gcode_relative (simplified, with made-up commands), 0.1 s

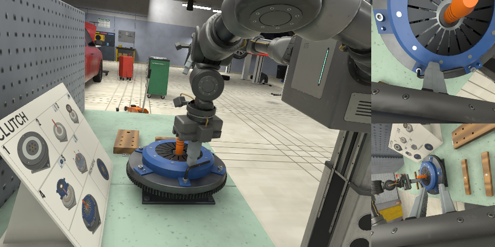R 505 -275 319, 23 78 -58, 16 -62 -77, 24. L 462 192 128, 3 -10 -99, -89 -45 2, 0. Base. Camera 499 788 406, -2 -96 -29, -99 -2 12

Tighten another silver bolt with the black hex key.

T2 G91 G1 X-2.4 Y17.3 Z-0.5 A2.2 B2.0 C-0.6 S0.4
